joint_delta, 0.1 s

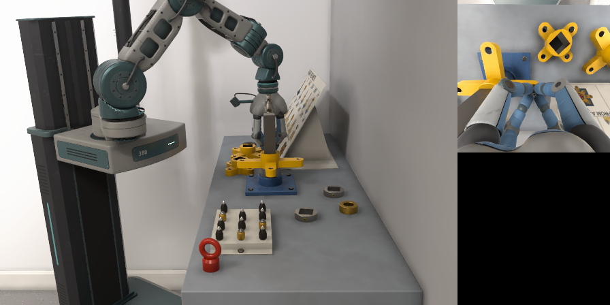R joints 33 -95 34 97 0 48 -17, 395 280 99, 0 1 -100, 20 98 1, 10, tips 0 -14 156, 14 0 157, 0 15 157, -15 0 157. Torso joints 574. Base. Camera 1111 -841 482, -59 76 -29, 80 60 -4

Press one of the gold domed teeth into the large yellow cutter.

R497504517500500484500490t500522486i465500475m500464473r535500474 B500500500
